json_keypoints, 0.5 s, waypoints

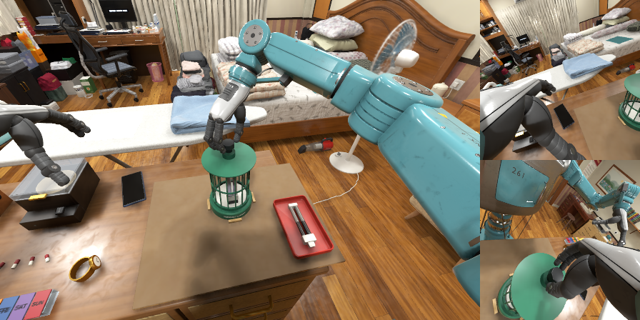R 529 -114 250, -1 0 -100, -44 90 0, 37, tips 15 21 124, 24 73 126, 6 73 125. L 511 181 302, 2 -39 -92, -100 -4 0, 96, tips 14 27 114, 21 -121 115, 4 -122 116. Base. Head -17 42. Camera 153 -25 536, 71 -22 -67, -30 -95 0
{"right": {"points": [529.6, -114.1, 370.5, 541.4, -139.3, 250.4, 516.5, -88.1, 250.6], "thumb": [15.0, 20.8, 124.4], "index": [24.4, 72.7, 125.5], "middle": [6.5, 72.9, 125.1]}, "left": {"points": [508.8, 228.0, 412.2, 453.2, 178.5, 301.7, 569.1, 183.3, 302.1], "thumb": [14.5, 27.1, 114.0], "index": [20.8, -121.3, 114.7], "middle": [4.0, -121.8, 115.7]}, "base": [0.0, 0.0, 0.000], "head": [-0.304, 0.729]}

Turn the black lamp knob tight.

{"right": {"points": [530.7, -114.2, 369.5, 538.7, -133.6, 249.4, 521.4, -94.1, 249.7], "thumb": [15.2, 26.0, 124.4], "index": [23.5, 66.8, 125.6], "middle": [6.5, 63.6, 125.1]}, "left": {"points": [509.2, 228.4, 411.9, 453.8, 178.8, 301.4, 569.3, 183.7, 301.7], "thumb": [15.0, 27.5, 113.6], "index": [20.7, -120.5, 114.6], "middle": [4.1, -121.8, 115.6]}, "base": [0.0, 0.1, 0.000], "head": [-0.303, 0.729]}
